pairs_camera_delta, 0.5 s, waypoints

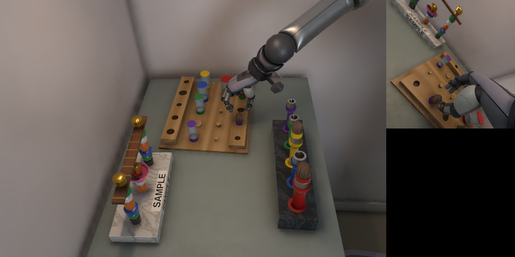R 127 -59 928, 10 72 69, -98 -4 19, 30, tips 13 18 104, 20 61 105, 5 61 105, -8 34 56. Base. Camera 687, -10 -72 -68

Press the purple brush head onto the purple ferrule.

position x=+2 y=+14 z=+13 rotation rx=-0.4 ry=+0.2 rz=+0.6 grip=+1 thumb thumb_x=+0 thumb_y=+0 thumb_z=+0 index index_x=+0 index_y=+0 index_z=+0 middle middle_x=+0 middle_y=+0 middle_z=+0 ring ring_x=+0 ring_y=+0 ring_z=+0 | base forward=+0 left=+0 turn_left=+0.0
